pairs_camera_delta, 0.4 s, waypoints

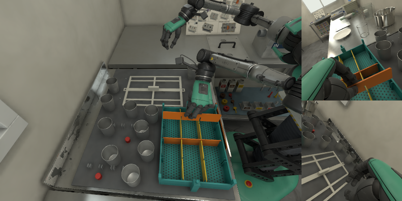R 95 -279 798, -12 72 69, -91 21 -37, 13, tips 15 33 124, 24 61 125, 6 61 125, -10 40 66, -21 39 59. L 148 51 615, -20 72 67, 6 -67 74, 0, tips 15 -39 124, 23 -52 125, 7 -53 125, -10 -43 56, -22 -41 51. Base. Camera 624, -7 -66 -74

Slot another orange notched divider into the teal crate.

R: position x=+0 y=+0 z=+0 grip=+1 thumb thumb_x=+0 thumb_y=+0 thumb_z=+0 index index_x=+0 index_y=+0 index_z=+0 middle middle_x=+0 middle_y=+1 middle_z=+0 ring ring_x=+0 ring_y=+0 ring_z=+0 little little_x=+0 little_y=+0 little_z=+0 | L: position x=+3 y=+11 z=+10 rotation rx=+0.6 ry=-1.0 rz=+0.4 thumb thumb_x=+1 thumb_y=-14 thumb_z=-5 index index_x=-2 index_y=+8 index_z=-3 middle middle_x=-1 middle_y=+6 middle_z=-3 ring ring_x=+0 ring_y=+0 ring_z=+0 little little_x=+1 little_y=+1 little_z=+1 | base forward=+0 left=+0 turn_left=+0.0
